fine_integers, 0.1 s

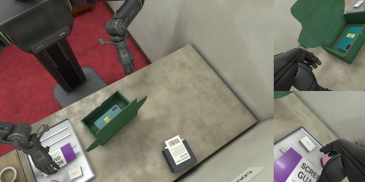R 518 -324 89, 0 -1 -100, 99 -16 0, 81, tips 13 -15 101, 17 90 104, 3 94 103, -11 94 100, -23 88 86. L 409 189 173, 0 0 -100, -95 30 0, 60, tips 13 -3 105, 18 -76 106, 3 -76 105, -11 -76 102, -23 -75 91. Base. Camera 785 -90 950, -28 29 -92, 67 74 3
51826,-32379,8927,23846,20368,-54,8060,1276,-1451,10133,1739,8995,10383,308,9389,10333,-1062,9374,10046,-2258,8792,8559,40883,18911,17273,18610,-25291,22,6030,1276,-282,10468,1790,-7558,10570,334,-7586,10525,-1088,-7596,10222,-2268,-7516,9133,0,0,0

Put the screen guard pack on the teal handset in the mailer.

51606,-32412,5664,23893,20319,-57,8060,1261,-1451,10149,1751,9340,10169,314,9407,10329,-1057,9391,10040,-2261,8883,8461,40868,18913,17278,18611,-25292,27,6033,1280,-277,10468,1787,-7576,10569,338,-7603,10526,-1085,-7614,10222,-2267,-7513,9134,8,5,-1
